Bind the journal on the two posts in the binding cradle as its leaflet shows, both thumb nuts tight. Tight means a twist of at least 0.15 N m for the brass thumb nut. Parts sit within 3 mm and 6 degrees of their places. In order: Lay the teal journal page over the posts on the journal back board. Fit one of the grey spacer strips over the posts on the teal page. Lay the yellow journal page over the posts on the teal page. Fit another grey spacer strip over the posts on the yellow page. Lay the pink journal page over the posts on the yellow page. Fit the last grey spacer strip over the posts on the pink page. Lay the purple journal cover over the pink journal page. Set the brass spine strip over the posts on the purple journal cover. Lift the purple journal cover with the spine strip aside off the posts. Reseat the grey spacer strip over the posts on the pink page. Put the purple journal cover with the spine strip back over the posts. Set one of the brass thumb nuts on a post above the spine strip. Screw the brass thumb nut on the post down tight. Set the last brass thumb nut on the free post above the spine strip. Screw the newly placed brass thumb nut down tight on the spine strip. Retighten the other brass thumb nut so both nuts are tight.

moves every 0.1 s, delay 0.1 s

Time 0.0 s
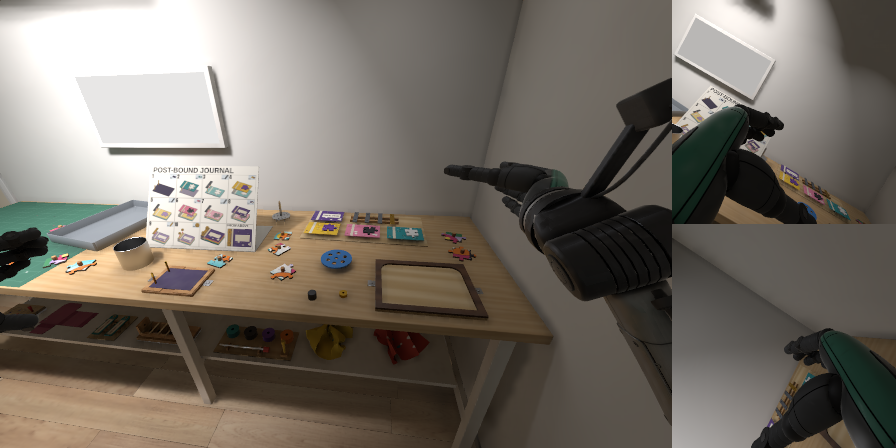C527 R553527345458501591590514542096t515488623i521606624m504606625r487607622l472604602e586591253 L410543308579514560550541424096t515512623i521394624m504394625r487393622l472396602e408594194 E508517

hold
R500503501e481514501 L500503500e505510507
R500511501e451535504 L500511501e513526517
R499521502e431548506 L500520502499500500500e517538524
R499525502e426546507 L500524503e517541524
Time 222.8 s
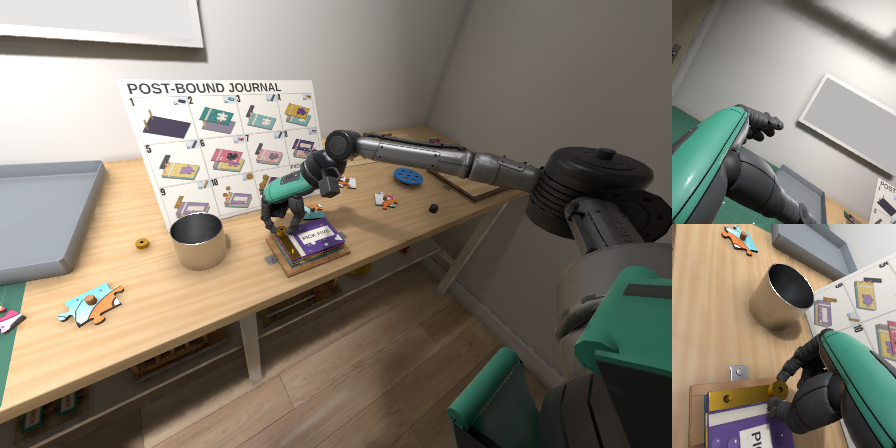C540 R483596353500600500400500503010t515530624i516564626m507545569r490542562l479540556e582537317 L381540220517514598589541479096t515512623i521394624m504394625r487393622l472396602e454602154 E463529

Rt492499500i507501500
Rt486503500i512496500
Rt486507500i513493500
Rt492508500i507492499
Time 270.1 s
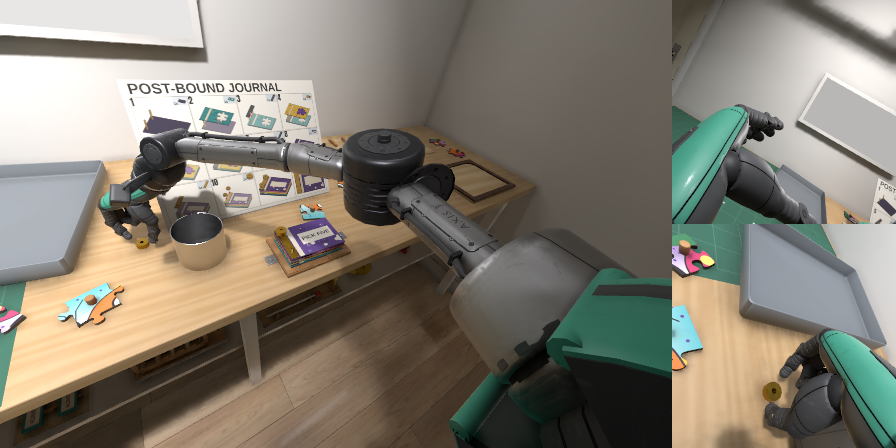C540 R415603344500600500400500507020t515523624i515572625m507544574r490540566l478539559e519542320 L381540220517514598589541479096t515512623i521394624m504394625r487393622l472396602e454602154 E463529

R500505500
R500505500
R500506500
R500504500
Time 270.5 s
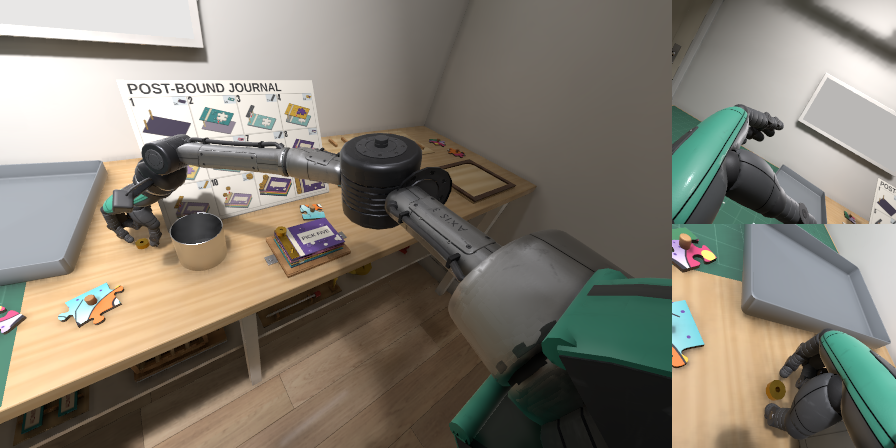C540 R415605344500600500400500507020t515523624i515572625m507544574r490540566l478539559e518543320 L381540220517514598589541479096t515512623i521394624m504394625r487393622l472396602e454602154 E463529

hold
hold
R499498499t500503500i500497500
R499497499t500509500i500491500
Rt500502500i500497500
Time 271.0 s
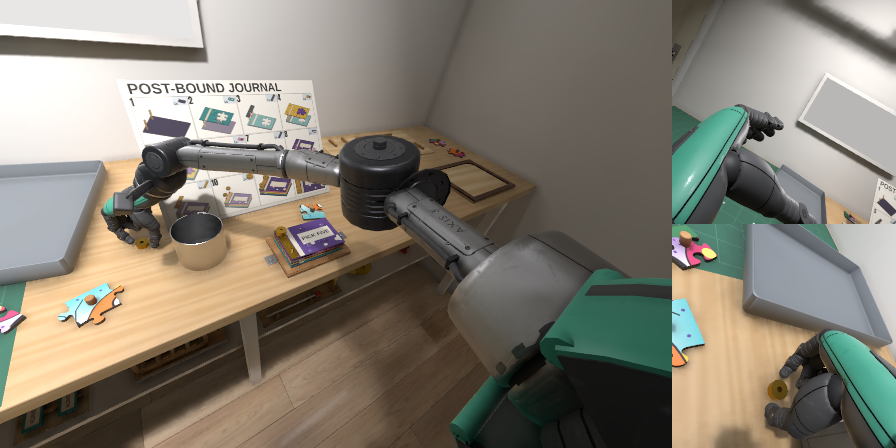C540 R415606344500600500400500507018t515524624i515570625m507544574r490540566l478539559e518543319 L381540220517514598589541479096t515512623i521394624m504394625r487393622l472396602e454602154 E463529

Rt500506499i500494499m500499499r500500499l501500499
Rt500502500i500496500m500500501r499500500l501500500
Rt500503500
Rt500498500i500501500r500500501
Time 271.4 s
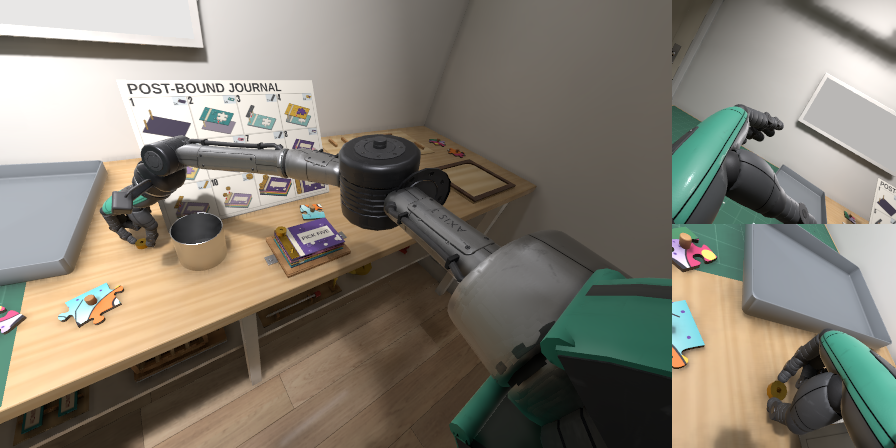C540 R415606344500600500400500507010t515529624i515564625m507544574r490540566l479539559e518543319 L381540220517514598589541479096t515512623i521394624m504394625r487393622l472396602e454602154 E463529

Rt500504499i501496498m500500499r500500499
Rt501509498i502491497m500500497r500500497l500500497
Rt501512497i502489497
Rm500500497r500500497
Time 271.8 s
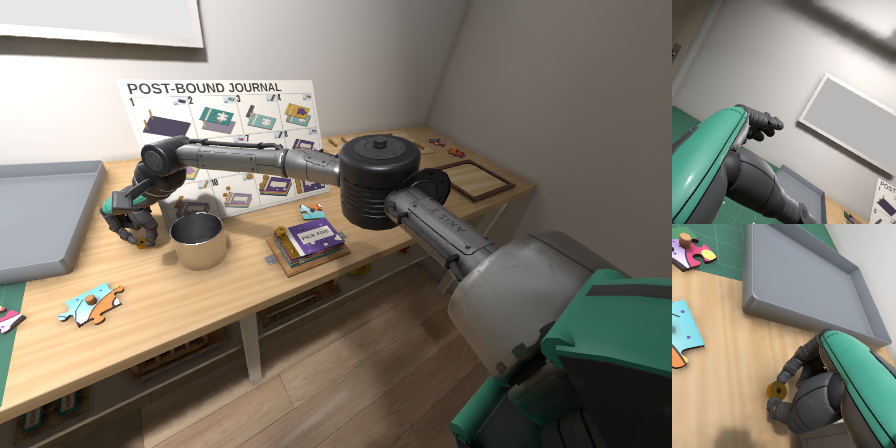C540 R415606344500600500400500507008t515530624i516562625m507544573r490540564l479540558e518543319 L381540220517514598589541479096t515512623i521394624m504394625r487393622l472396602e454602154 E463529

Rt501511497i501489497m500500497r500500497l501501498
R500498500m500500497l501501498
R500489500m500500497r500500497l501501498e501491501
R500478500m500500497r500501497l500500498
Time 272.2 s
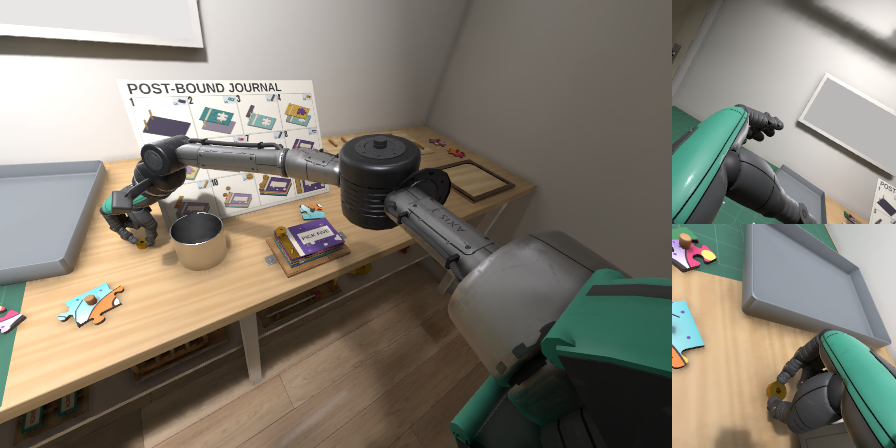C540 R415605344500600500400500507006t515531624i516560624m507544569r490540561l479540555e518543319 L381540220517514598589541479096t515512623i521394624m504394625r487393622l472396602e454602154 E463529

R501464500t500507498i501495498m500500497l500500498
R505454499i500497499m500500497r500501497l500500498
R515453500t499493503i499508503m499499508r500499507l500498506
R515471499t499494502i499507503m499499508e517482505
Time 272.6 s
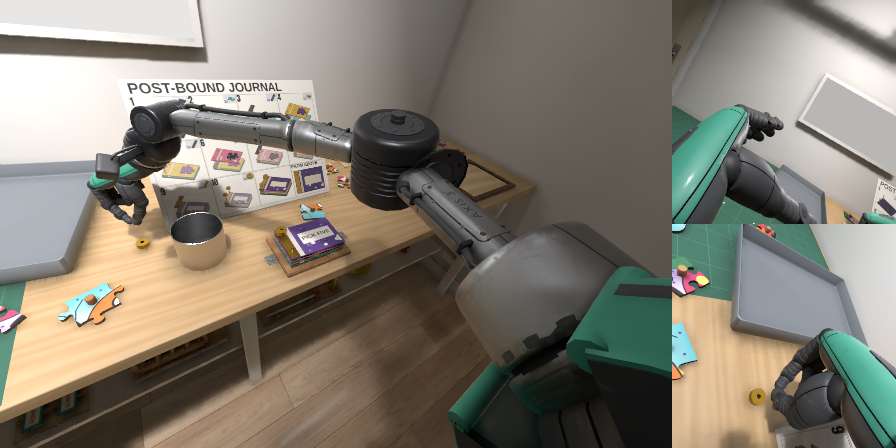C540 R416589344500600500400500507000t516540622i517552622m507544566r490541558l479541553e521536321 L381540220517514598589541479096t515512623i521394624m504394625r487393622l472396602e454602154 E463529

Rt499494503i498508503
Rt500498501i499502501
hold
R500500500m500500501
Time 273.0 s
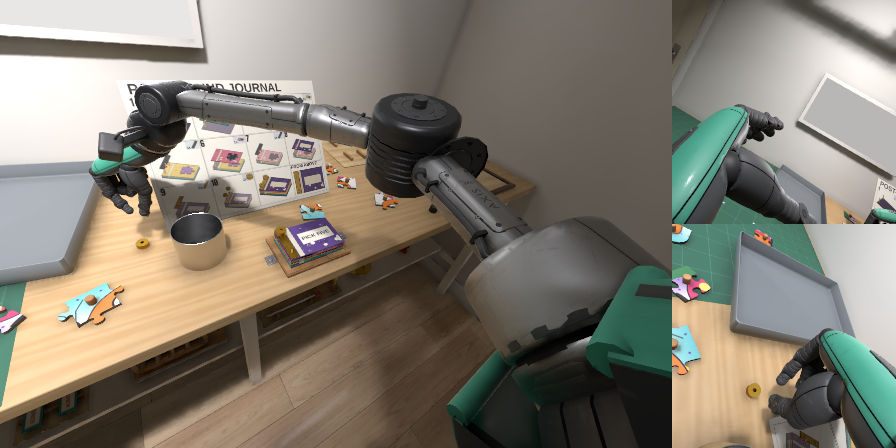C540 R419585343500600500400500507003t515533624i515560626m506543574r490540566l478539559e525532322 L380540220517514598589541479096t515512623i521394624m504394625r487393622l472396602e454602154 E463529

hold
R500501500t500496500i500504500
R498506500t500491500i500509500
R497511500500501500500t500489500i500511500
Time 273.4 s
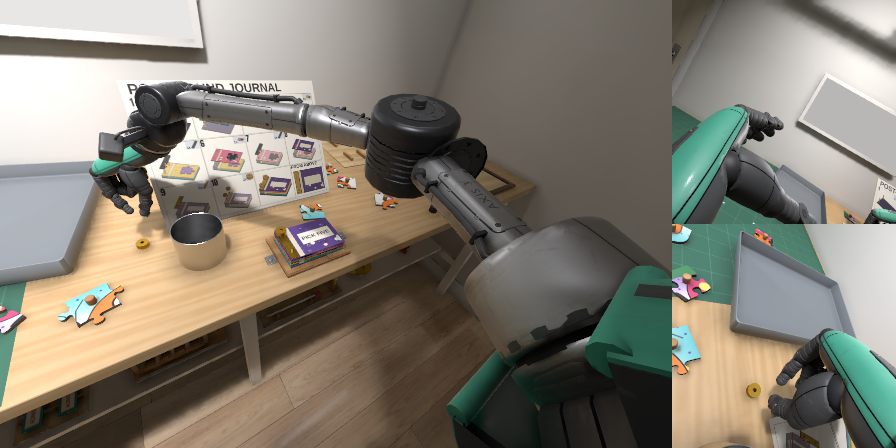C540 R419585344500600500400500507006t515532624i516562625m506543574r490540566l478539559e525532322 L381540220517514598589541479096t515512623i521394624m504394625r487393622l472396602e454602154 E463529

R497514500i499508500
R497514501
R497514500500501500500
R497513500
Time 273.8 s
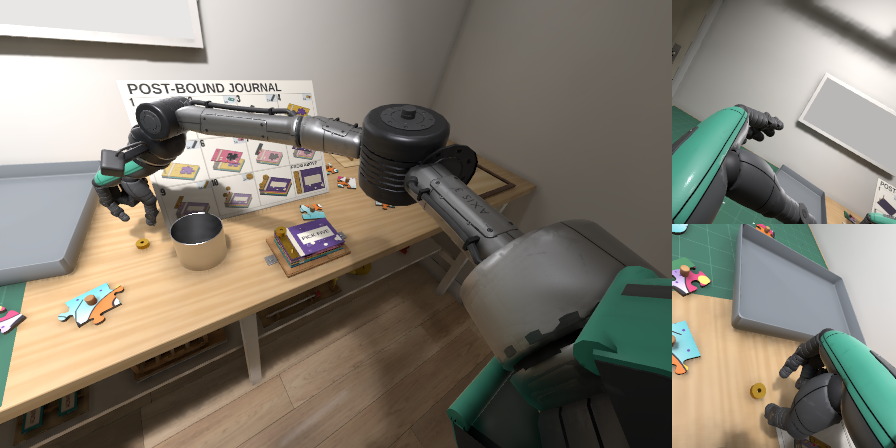C540 R418591344500600500400500508020t515522624i515571625m506543575r490540566l478539559e523534322 L381540220517514598589541479096t515512623i521394624m504394625r487393622l472396602e454602154 E463529

R496513500
R496514500500501500500
R497514500
R497513500501501500500
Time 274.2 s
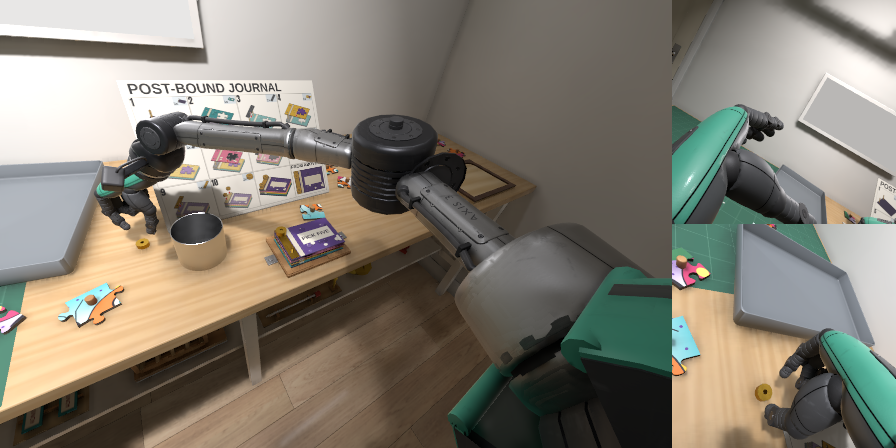C540 R416597344500600500400500510020t515522624i515571625m506543575r490540566l478539559e521538321 L381540220517514598589541479096t515512623i521394624m504394625r487393622l472396602e454602154 E463529

R497511500
R498508500500501500500
hold
R500501500
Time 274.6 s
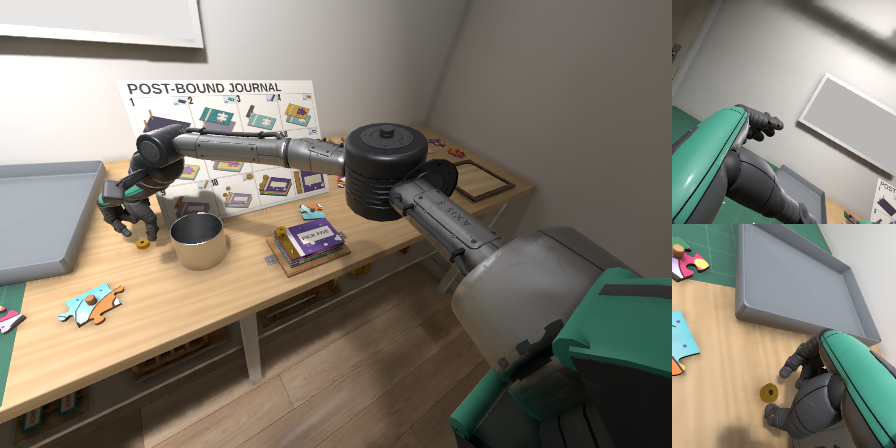C540 R415601344500600500401500511020t515522624i515571625m506543575r490540566l478539559e519540320 L381540220517514598589541479096t515512623i521394624m504394625r487393622l472396602e454602154 E463529

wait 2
R500501500
R500503500
R500504500
R500505500
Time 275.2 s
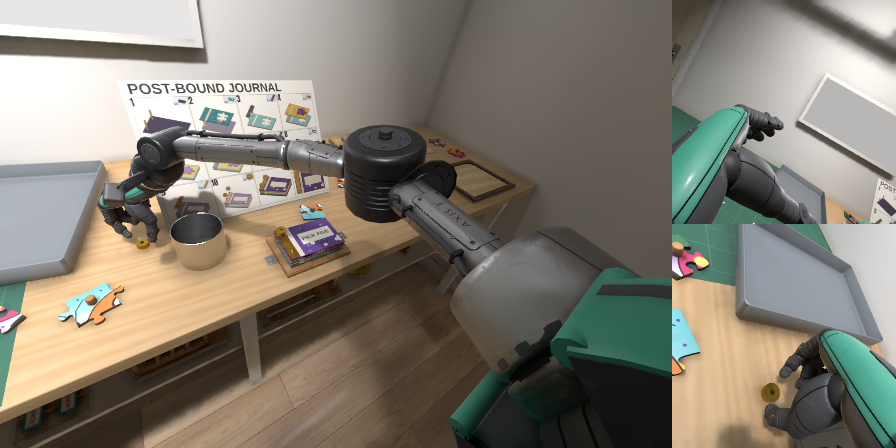C540 R415602344500600500401500511020t515522624i515571625m506543575r490540566l478539559e519540320 L381540220517514598589541479096t515512623i521394624m504394625r487393622l472396602e454602154 E463529

R500505500e500499499
R500506500
R500505500
R500506499
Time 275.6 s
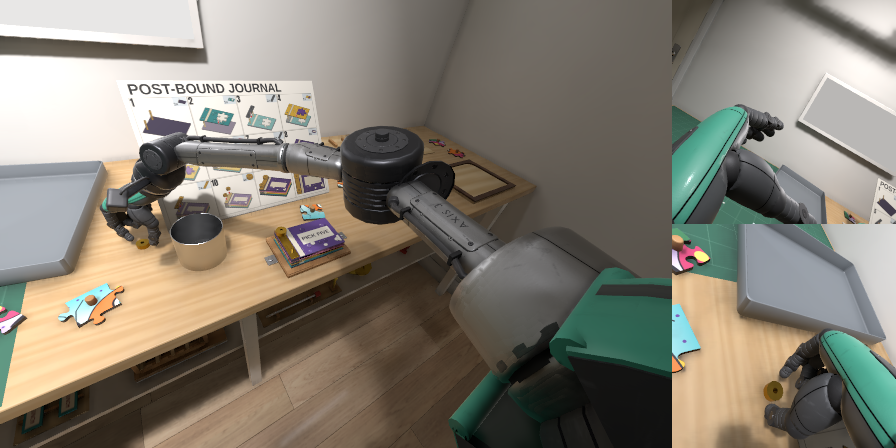C540 R415605344500600500401500511020t515522624i515571625m506543575r490540566l478539559e518541320 L381540220517514598589541479096t515512623i521394624m504394625r487393622l472396602e454602154 E463529

R500505500
R500505500
R500505500
R501499500
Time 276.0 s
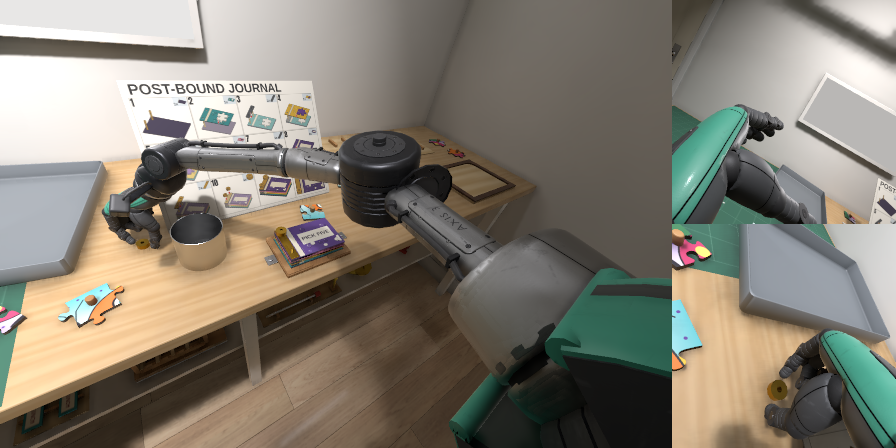C540 R415607344500600500401500511020t515522624i515571625m506543575r490540566l478539559e518542320 L381540220517514598589541479096t515512623i521394624m504394625r487393622l472396602e454602154 E463529

R501499500
hold
hold
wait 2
Rt500506500i500496500
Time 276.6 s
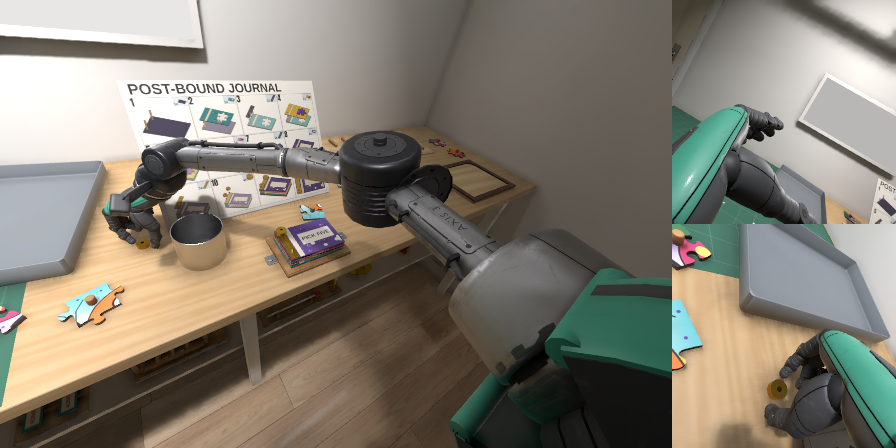C540 R415606344500600500401500511020t515522624i515571625m506543575r490540566l478539559e518542320 L381540220517514598589541479096t515512623i521394624m504394625r487393622l472396602e454602154 E463529

R499499499t500511500i500490500
Rt500504499i500497499
Rt501508498i501492498m500500498r500501499l501501499
Rt501512497i502489497m500500497r500500497l501501497
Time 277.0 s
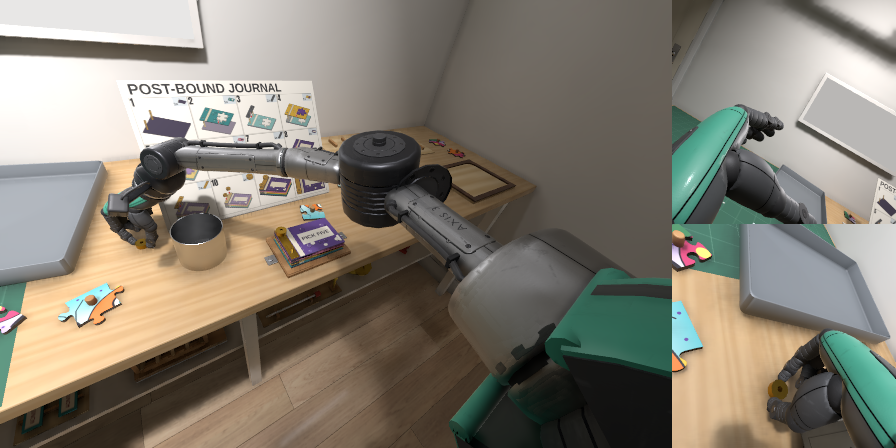C540 R415606344500600500401500511010t515529624i515565625m506543574r490540566l478539559e518542319 L381540220517514598589541479096t515512623i521394624m504394625r487393622l472396602e454602154 E463529

Rt501513497i502488497
Rm500500497r500500497
Ri501489497m500500497r500500497l500500498
Rm500500497l500500498
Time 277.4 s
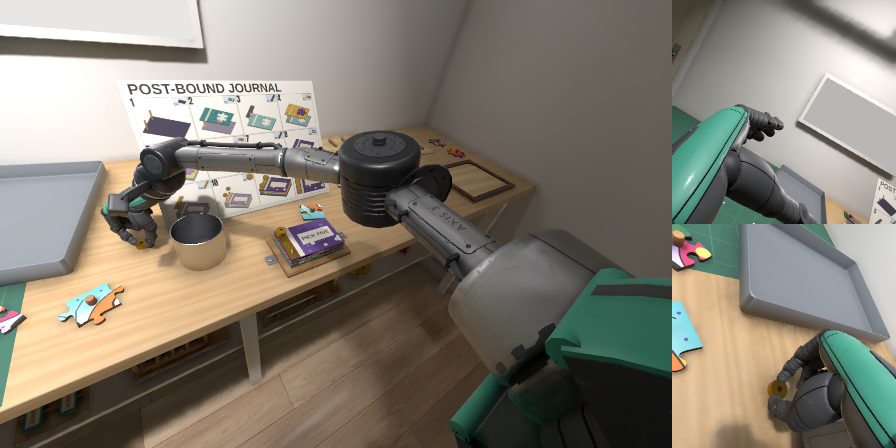C540 R415606344500600500401500511006t515532624i516563625m506543571r490540562l479540556e518542319 L381540220517514598589541479096t515512623i521394624m504394625r487393622l472396602e454602154 E463529

Rm500500497r500500497l500501498
hold
Rm500500497r500501497l500501498
R500498500
R500489500m500500497r500501498l500501498
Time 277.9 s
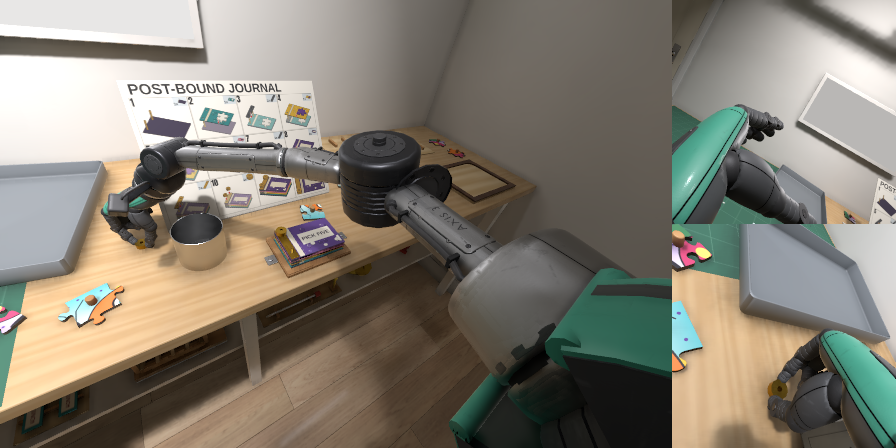C540 R415606344500600500401500511007t515532624i515563625m506543567r490540559l479541554e518542319 L381540220517514598589541479096t515512623i521394624m504394625r487393622l472396602e454602154 E463529

R501477500
R502463500
R505454500m500501499r499501499l500500499
R515451500500499500500e519474506
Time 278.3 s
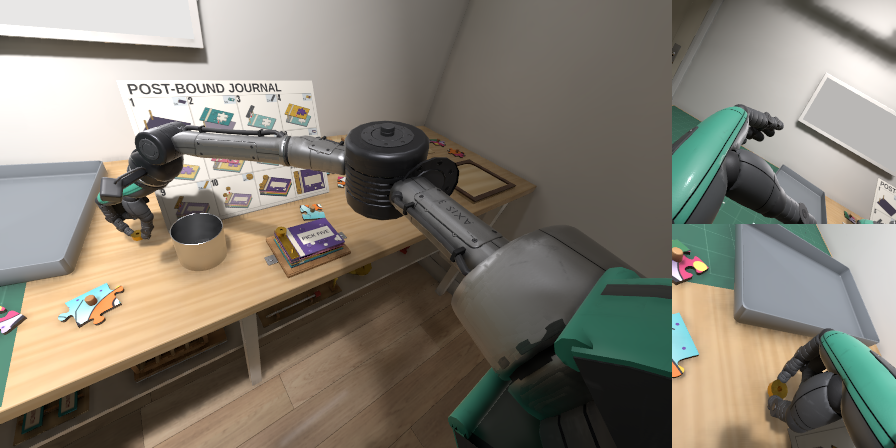C540 R415598344500600500401500511007t515532624i515563625m506543564r490541557l478542552e520538320 L381540220517514598589541479096t515512623i521394624m504394625r487393622l472396602e454602154 E463529

R527456499e532475508
R541469499500498500500e544482510
R550482499499497500500e552490509
R556492499499497500500
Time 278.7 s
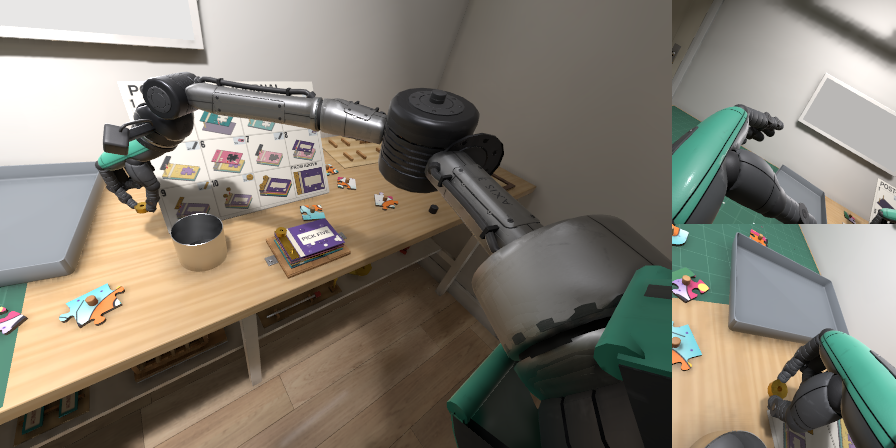C540 R425580344499600501400499509007t515532624i515563625m506544563r490542556l478541551e532529324 L381541220517514598589541479096t515512623i521394624m504394625r487393622l472396602e455602154 E463529

R557496499499497499500
R557498498499497499500
R556498498499497499500
R556498498499497499500e552503490
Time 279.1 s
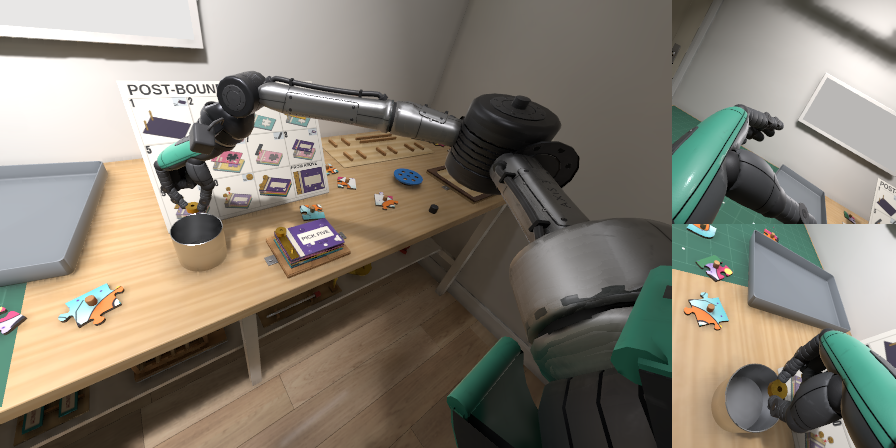C540 R448578343499600501400499505007t515532624i515563625m506544563r490542556l478541551e555529325 L380540220517514598589541479096t515512623i521394624m504394625r487393622l472396602e454602154 E463529

R556498498499497500500e551502486
R556498498499497500500
R556501498499497499500
R552510499499497499500
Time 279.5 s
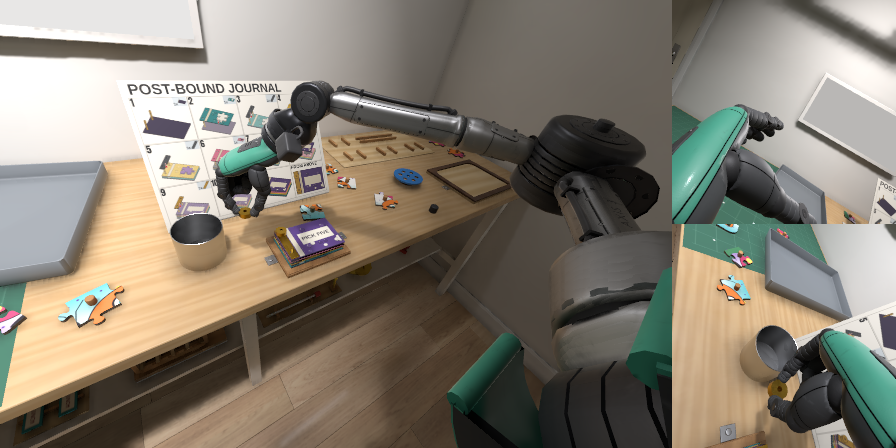C540 R472577342499600501400499501007t515532624i515563625m506544563r490542556l478541551e577530319 L381540220517514598589541479096t515512623i521394624m504394625r487393622l472396602e454602154 E463529

R545522499499497499500
R530528499
R515528499
R505522500
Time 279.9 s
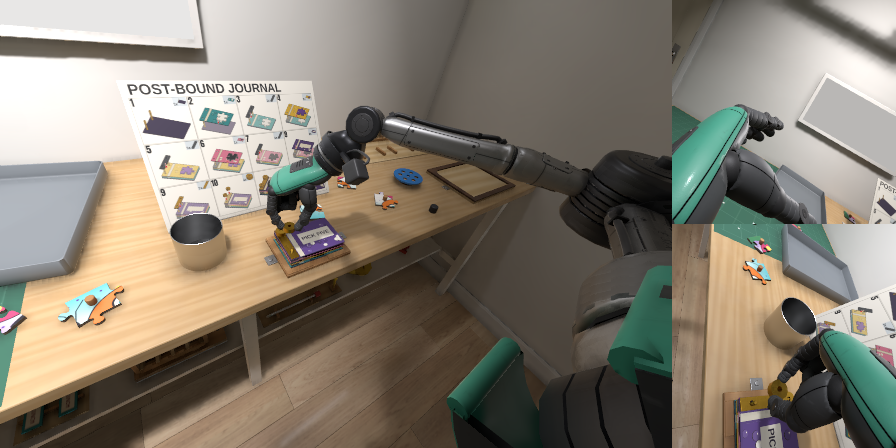C540 R490584342499600501400499498007t515532624i515563625m506544563r490542556l478541551e591535311 L381540220517514598589541479096t515512623i521394624m504394625r487393622l472396602e454602154 E463529

R501515500
hold
R500502500
hold
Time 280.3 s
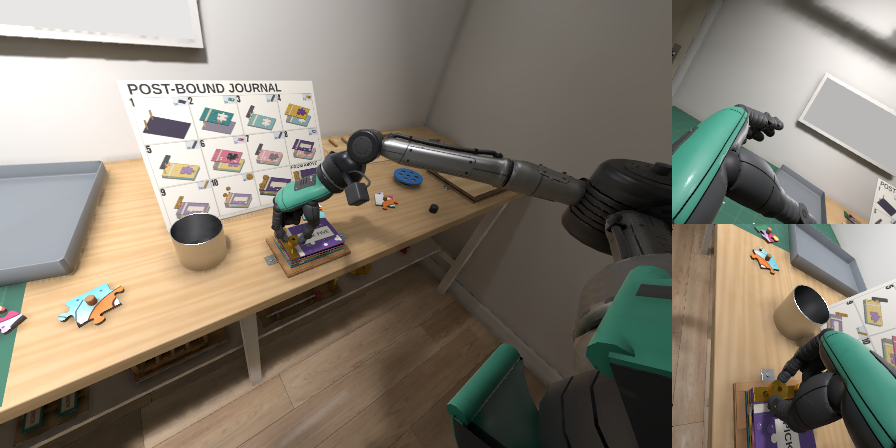C540 R491591342500600500400500498007t515532624i515563625m506544563r490542556l478541551e592536311 L381540220517514598589541479096t515512623i521394624m504394625r487393622l472396602e454602154 E463529

hold
R500501499
R501503499
R501505499
R501505500
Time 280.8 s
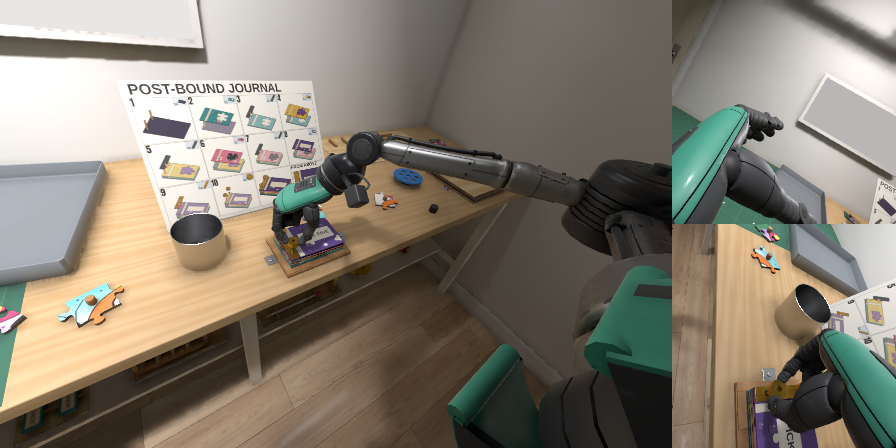C540 R491592342500600500400500498007t515532624i515563625m506544563r490542556l478541551e592536311 L381540220517514598589541479096t515512623i521394624m504394625r487393622l472396602e454602154 E463529

R500505500
R500506500
R500506500
R500506500
